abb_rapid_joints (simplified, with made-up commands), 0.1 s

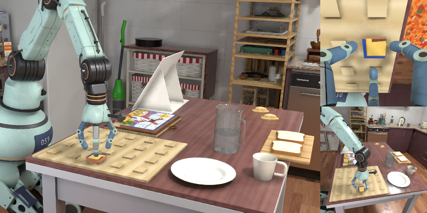R joints 37 27 98 10 47 86, 386 -303 55, -1 1 -100, -64 -77 -1, 66, tips 0 -41 147, 35 21 147, -35 20 146. Torso joints 176. Base. Camera 852 -1445 527, -22 94 -26, 97 23 4
MoveAbsJ [37.0,27.2,98.4,9.6,46.7,86.3], v10, fine, tool0;
g_MoveTo 65.5;
Set_thumb [0.0,-40.8,146.7];
Set_index [35.2,20.6,146.7];
Set_middle [-35.2,20.3,146.3];
Set_torso [175.7];
Set_base [0.0,0.0,0.0];

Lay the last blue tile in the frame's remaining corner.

MoveAbsJ [37.0,27.4,98.5,9.4,46.2,86.4], v30, fine, tool0;
Set_thumb [0.0,-40.7,146.7];
Set_index [34.7,20.0,146.8];
Set_middle [-35.4,20.4,146.3];
